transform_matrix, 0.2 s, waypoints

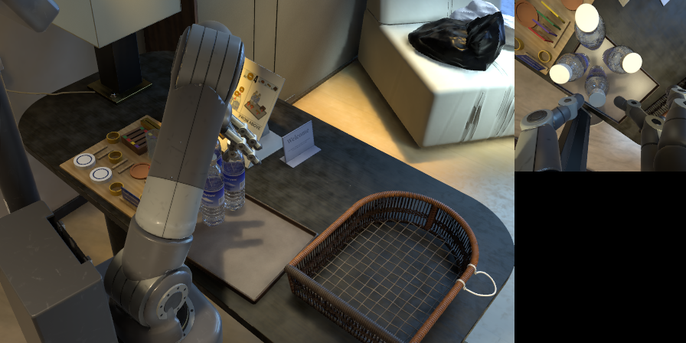R 440 338 1009, 3 -3 -100, 74 -68 4, 52, tips 0 -41 176, 30 114 165, 0 35 178, -30 113 166. Base. Camera -201 -585 1934, 49 57 -66, 77 -64 2
matrix: 0.676 0.736 0.031 0.440 0.737 -0.676 -0.028 0.338 0.000 0.042 -0.999 1.009; gripper: 0.052; thumb: 0.000 -0.041 0.176; index: 0.030 0.114 0.165; middle: 0.000 0.035 0.178; ring: -0.030 0.113 0.166
base: 0.000 0.000 0.000

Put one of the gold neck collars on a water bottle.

matrix: 0.676 0.736 0.031 0.430 0.737 -0.675 -0.028 0.329 0.000 0.042 -0.999 1.034; gripper: 0.050; thumb: 0.000 -0.038 0.176; index: 0.030 0.123 0.158; ring: -0.030 0.123 0.158
